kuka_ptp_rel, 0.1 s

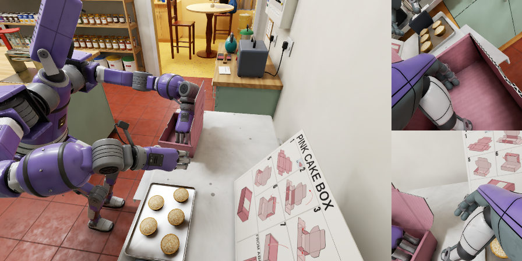R joints 131 63 -92 86 114 -39 37, 647 -230 135, 8 74 -66, 99 -11 0, 63, tips 15 7 124, 21 86 125, 4 86 125, -13 86 121. L joints 115 5 -64 41 97 -80 -61, 635 -42 17, 1 -1 -100, 4 100 -1, 65, tips 14 -5 124, 21 -86 126, 4 -86 125, -13 -86 122. Torso joints 297. Base. Camera 777 -663 593, -10 77 -63, 99 13 0

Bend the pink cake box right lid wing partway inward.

R: PTP_REL {A1 -0.99, A2 -3.49, A3 -0.31, A4 -4.47, A5 -0.63, A6 2.14, A7 2.50}
R: GRIP(63.6)
L: PTP_REL {A1 -0.36, A2 0.12, A3 -0.09, A4 0.40, A5 -0.09, A6 0.25, A7 0.13}
L: GRIP(62.9)
SET_torso({t1 2.5})
